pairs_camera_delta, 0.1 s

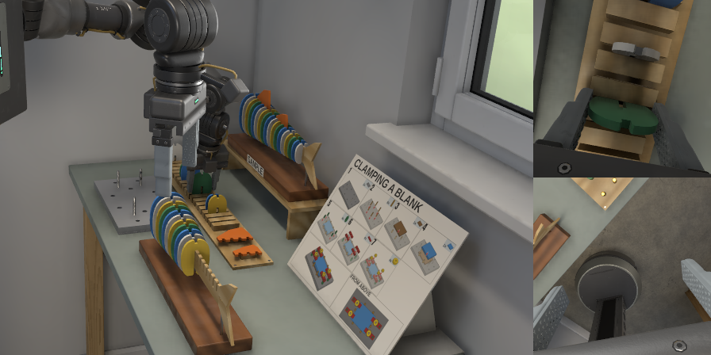R -125 -8 1067, -7 93 37, -19 35 -92, 110. L -175 23 2062, -17 80 58, 92 -8 38, 56. Base. Camera 835, 7 -93 -37

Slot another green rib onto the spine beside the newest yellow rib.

R: position x=+0 y=+0 z=+0 | L: position x=+2 y=-22 z=-10 grip=-6 | base forward=+0 left=+0 turn_left=+0.0
